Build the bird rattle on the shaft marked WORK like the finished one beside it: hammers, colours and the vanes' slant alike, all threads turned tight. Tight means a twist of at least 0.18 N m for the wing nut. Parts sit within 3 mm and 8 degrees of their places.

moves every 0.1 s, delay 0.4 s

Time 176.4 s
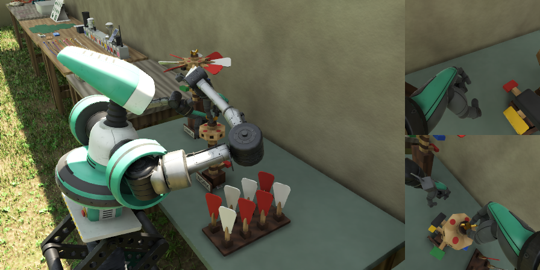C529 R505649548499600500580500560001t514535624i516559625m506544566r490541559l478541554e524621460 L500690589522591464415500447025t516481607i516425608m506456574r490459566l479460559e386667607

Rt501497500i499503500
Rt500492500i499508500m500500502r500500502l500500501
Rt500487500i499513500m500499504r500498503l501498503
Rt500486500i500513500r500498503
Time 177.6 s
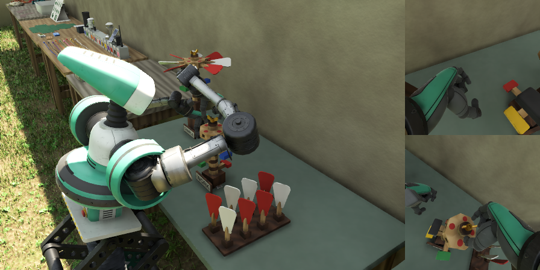C529 R505649548500600500588500548030t515516624i515578625m506543574r490540565l479539559e523619462 L500690589523591464415500447025t516481607i516425608m506456574r490459566l479460559e386667607

R495497498e497489496
R496497496e498493497
R497495492e500495493
R498498487
R497499486
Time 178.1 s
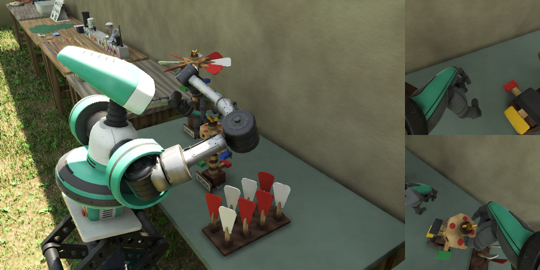C529 R504648548500600500588499548030t515515625i515578625m506543574r490540565l479539559e522616461 L500690589522591464415500447025t516481607i516425608m506456574r490459566l479460559e386667607

R494499487
R490500489e499495494
R488500493e496490497
R486499497e495489501
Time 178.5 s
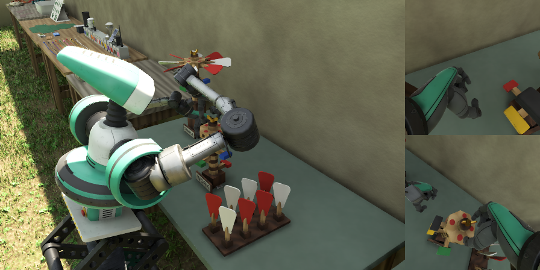C529 R502647544501600500588499548031t515515625i515578625m506543574r490540565l479539559e522615458 L500690589522591464415500447025t516481607i516425608m506456574r490459566l479460559e386667607

R485499501i500496501e494490506
R486500505e494492509
R488500509i501494501
R492500513i502493500
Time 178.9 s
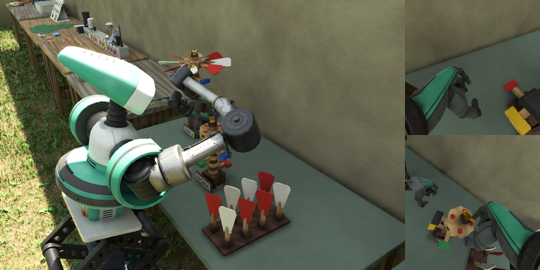C529 R499647541501600500588499548032t515515625i515581625m506543574r490540565l479539559e521613456 L500690589522591464415500447025t516481607i516425608m506456574r490459566l479460559e386667607

R496500515
R500500516i503496499
R505500515i501500500
R510500511i501502500
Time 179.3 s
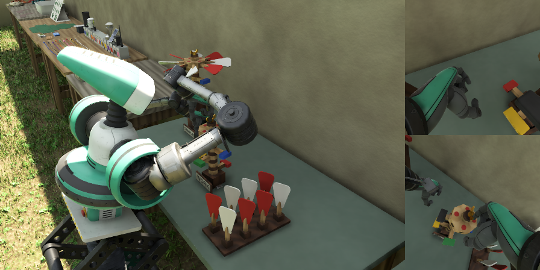C529 R494647543501600500588499547032t515515625i513581626m506543574r490540565l479539559e519609459 L500690589522591464415500447025t516481607i516425608m506456574r490459566l479460559e386667607

R513500507i500504500
R515500503i500505500
R514500499i500506500
R513501495i500508500
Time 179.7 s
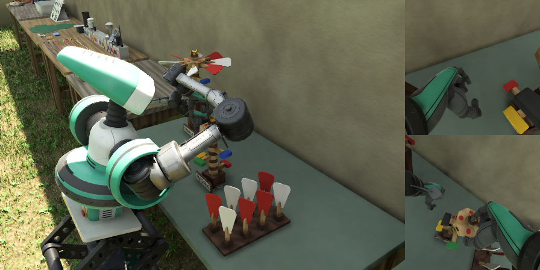C529 R494647549501600500588500548028t515515625i515574625m506543574r490540565l479539559e518609464 L500690589523591464415500447025t516481607i516425608m506456574r490459566l479460559e386667607

R511501491i499507500
R508500487i499506500
R504499485
R499500485
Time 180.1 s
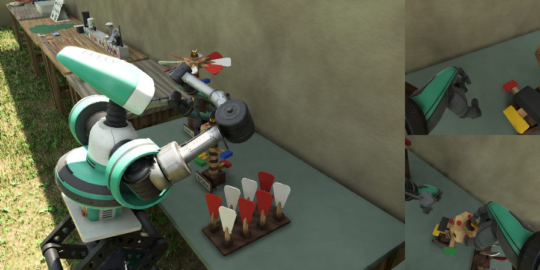C529 R500647550501600500588499548029t515515625i516575625m506543574r490540565l479539559e519611462 L500690589523591464415500447025t516481607i516425608m506456574r490459566l479460559e386667607

R494500487i499500501
R490499489i499498501
R487499493i499496500
R486500497i499494500
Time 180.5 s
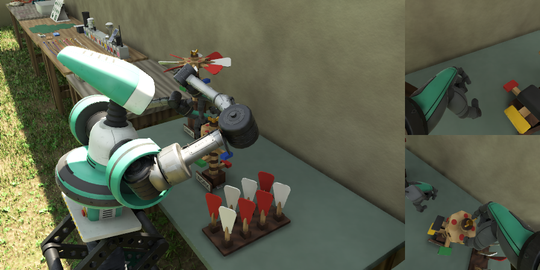C529 R502647545500600500588499548032t515515625i516582625m506543574r490540565l479539559e521612457 L500690589523591464415500447025t516481607i516425608m506456574r490459566l479460559e386667607

R485500501i500492500
R486500506i501492500
R488500510i501492500
R492499512i502493499
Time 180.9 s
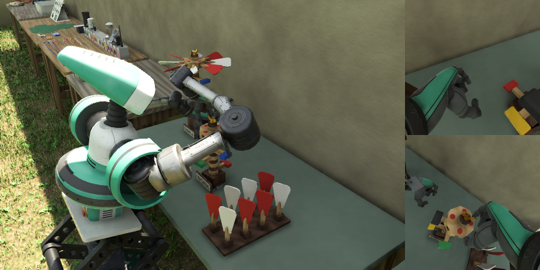C529 R499647541501600501588499548034t515515625i514585626m506543574r490540565l479539559e521611455 L500690589522591464415500447025t516481607i516425608m506456574r490459566l479460559e386667607

R496499515i502493499
R501500516i502496499
R505500514i502498500
R509500511i502500501
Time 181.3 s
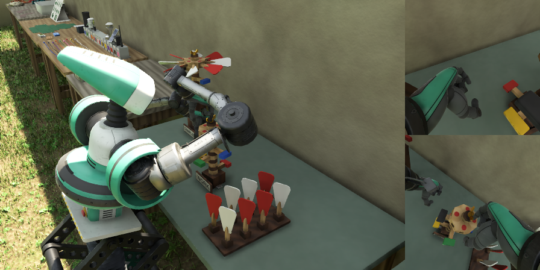C529 R494647543501600500588499547032t515515625i513580626m506543574r490540565l479539559e519610460 L500690589522591464415500447025t516481607i516425608m506456574r490459566l479460559e386667607

R512500508i501503501
R514501504i501505501
R515501500i501507501
R515501495i500508501
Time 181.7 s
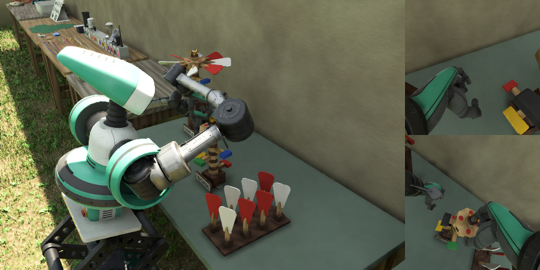C529 R495647549501600500588500548028t515515625i515573625m506543574r490540565l479539559e518610464 L500690589523591464415500447025t516481607i516425608m506456574r490459566l479460559e386667607

R513501491i499509500
R509501488i499508500
R504500486i499506500
R499500485
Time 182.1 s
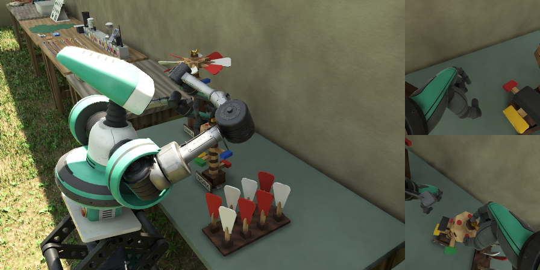C529 R499647550501600500588499548027t515515625i516572625m506543574r490540565l479539559e519611463 L500690589523591464415500447025t516481607i516425608m506456574r490459566l479460559e386667607

R495499486i498501500
R491499489i498499500
R488499493i498497500
R486500497i499495500
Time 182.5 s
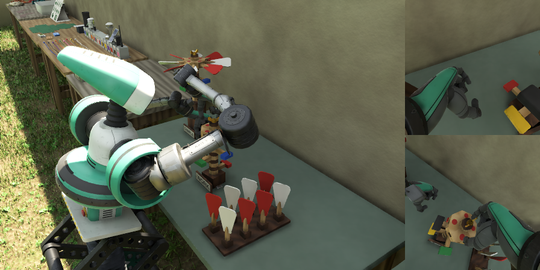C529 R502648545500600500588499548032t515515625i516582626m506543574r490540565l479539559e521612458 L500690589523591464415500447025t516481607i516425608m506456574r490459566l479460559e386667607

R485500501i500493499
R486499506i501492499
R488499509i502492499
R492500512i502493500
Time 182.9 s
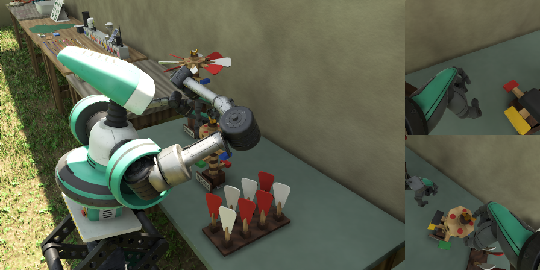C529 R498648541501600500588499548034t515515625i514585626m506543574r490540565l479539559e521611456 L500690589522591464415500447025t516481607i516425608m506456574r490459566l479460559e386667607

R496500515i502493500
R500500516i502496500
R505500514i502498500
R509500512
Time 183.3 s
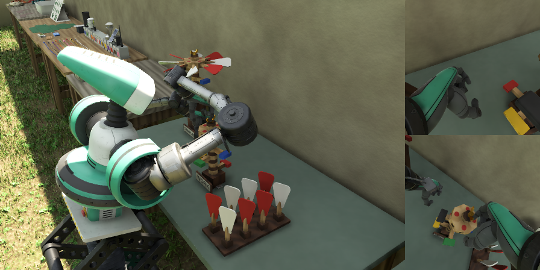C529 R494648543501600500588500548032t515515625i513581625m506543574r490540565l479539559e519610460 L500690589522591464415500447025t516481607i516425608m506456574r490459566l479460559e386667607

R512501508i501502501
R514501504i501504501
R515501500i501506501
R515501495i500509501
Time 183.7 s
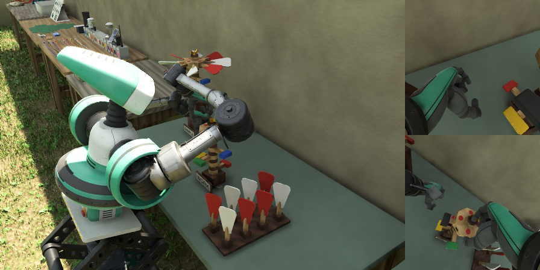C529 R495647549501600500588500548028t515515625i515573624m506543574r490540565l479539559e518610464 L500690589523591464415500447025t516481607i516425608m506456574r490459566l479460559e386667607

R513501491i500511501
R509501488i499510501
R504500486
R500500485i498505500e502498487
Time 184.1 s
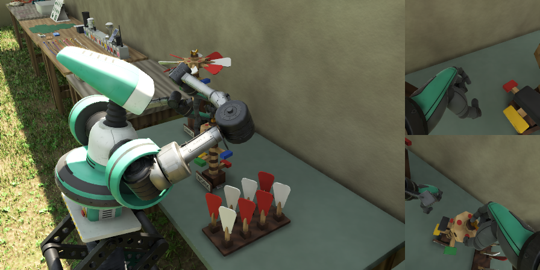C529 R499647550501600500588499548026t515515625i516570625m506543574r490540565l479539559e519611463 L500690589523591464415500447025t516481607i516425608m506456574r490459566l479460559e386667607

R496499486i498501500
R491499489i498499500
R487500493i498496500
R485500497i499494500
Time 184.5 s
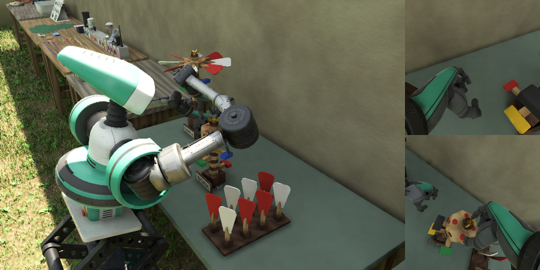C529 R502648545500600500588499548033t515515625i517583626m506543574r490540565l479539559e521612456 L500690589523591464415500447025t516481607i516425608m506456574r490459566l479460559e386667607

R486500500i500493500
R490499502i501492499
R493499502i502491499
hold
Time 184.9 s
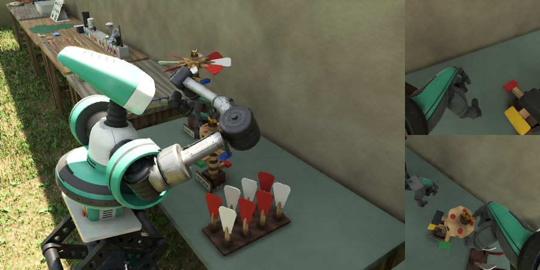C529 R499648541501600500588499548034t515515625i514586626m506543574r490540565l479539559e521611455 L500690589522591464415500447025t516481607i516425608m506456574r490459566l479460559e386667607

Ri502493500
hold
hold
hold
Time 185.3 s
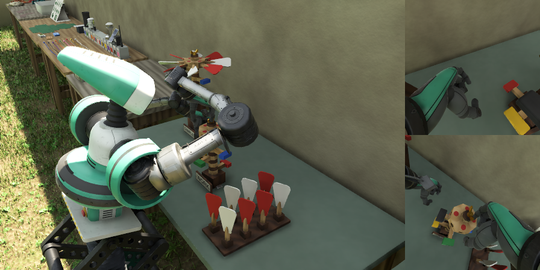C529 R495648541501600500588499548032t515515625i514581625m506543574r490540565l479539559e520610458 L500690589522591464415500447025t516481607i516425608m506456574r490459566l479460559e386667607

R499500501i501498500
R498500503i501499500
R497500505
R496500506i501500500
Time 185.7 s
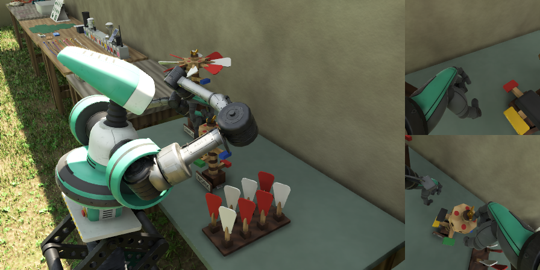C529 R495648541501600500588499548030t515515625i515576625m506543574r490540565l479539559e520610458 L500690589522591464415500447025t516481607i516425608m506456574r490459566l479460559e386667607

R496500506i500501500
R498499506i500501500
R499499506i500501500
R499500507i501502500
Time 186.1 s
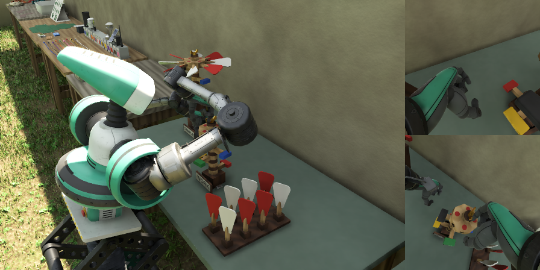C529 R494648542500600500588500548029t515515625i515575625m506543574r490540565l479539559e519610459 L500690589522591464415500447025t516481607i516425608m506456574r490459566l479460559e386667607

R499500507
R500500507i501502500
R501500507
R502500506
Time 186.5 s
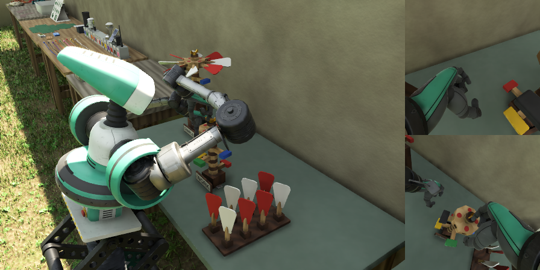C529 R493648545501600500588500548030t515515625i515576625m506543574r490540565l479539559e518609462 L500690589522591464415500447025t516481607i516425608m506456574r490459566l479460559e386667607

R503500505i501502501
R504500505i501503501
R505500505
R506501504
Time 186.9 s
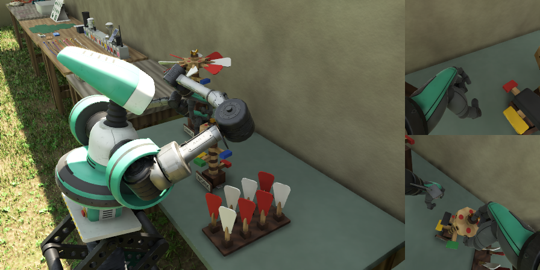C529 R494648548501600500588499548030t515515625i515577625m506543574r490540565l479539559e518609464 L500690589523591464415500447025t516481607i516425608m506456574r490459566l479460559e386667607

R506501503i501504500
R507501502
R507501501i500506500
R507501501
